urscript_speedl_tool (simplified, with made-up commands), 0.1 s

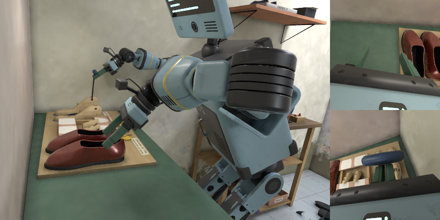R -355 194 1248, -72 60 -35, -39 7 92, 5. L -131 256 598, -65 75 -16, -24 0 97, 78. Base. Camera 423, 3 26 96, 99 -11 0

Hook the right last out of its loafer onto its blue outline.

right: speedl(in_tool([-0.016, -0.006, -0.003, 0.14, -0.01, -0.11]), a=5)
right: rq_move(255)
left: speedl(in_tool([0.000, 0.000, 0.000, 0.00, 0.00, 0.00]), a=5)
left: rq_move(75)
set_base([0.000, 0.000, 0.00])
